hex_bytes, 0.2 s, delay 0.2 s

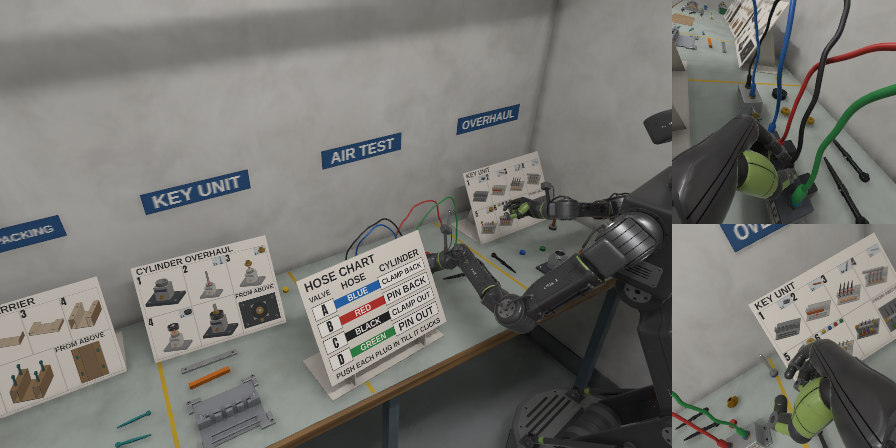R 575 851 1407, -85 50 17, 21 2 98, 12, tips 17 28 107, 17 66 108, 6 44 74, -10 40 66, -21 39 60. L 217 980 1294, -29 62 73, 93 0 37, 0, tips 16 -36 124, 16 -57 126, 7 -45 63, -10 -43 56, -22 -42 50. Base. Camera 1055, -2 52 85, 100 5 0

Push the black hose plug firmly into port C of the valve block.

800800800800800800E038008008008008008008008008008008008008008008008137FE7EC800800800FFF8117FF7FD800800800800800800800800800800800800800800800
